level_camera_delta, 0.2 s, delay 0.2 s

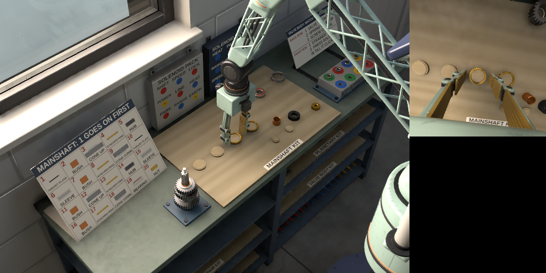R 85 1488 1376, 0 100 0, 73 0 68, 74. Camera 1531, -1 74 68, 100 2 0

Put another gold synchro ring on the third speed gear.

R500500500500500500476
